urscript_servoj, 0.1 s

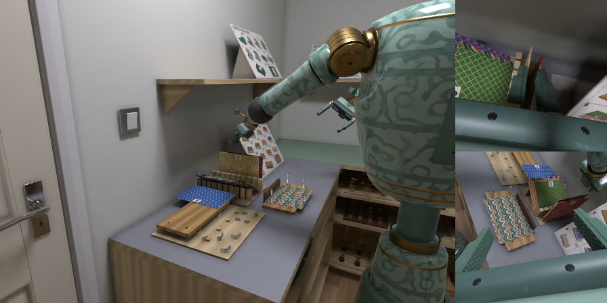R joints 74 -5 -84 37 -70 84 -152, 469 151 330, -39 77 -50, 56 63 54, 110. L joints 35 48 -34 71 39 -91 -72, 513 587 216, 26 64 -73, 93 -38 0, 13. Torso joints 517. Base. Camera -780 484 507, 96 9 -25, 10 -100 0
servoj([1.2878, -0.0934, -1.4583, 0.6533, -1.2261, 1.4727, -2.6586]) # right
rq_move(0) # right
servoj([0.6092, 0.8298, -0.5898, 1.2320, 0.6787, -1.5828, -1.2539]) # left
rq_move(224) # left
set_torso([0.517])
set_base([0.000, 0.000, 0.0000])

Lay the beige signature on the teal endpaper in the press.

servoj([1.2876, -0.0920, -1.4580, 0.6554, -1.2257, 1.4732, -2.6590]) # right
servoj([0.6529, 0.8076, -0.6149, 1.0969, 0.6388, -1.4432, -1.3281]) # left
set_base([0.000, 0.000, -0.0003])
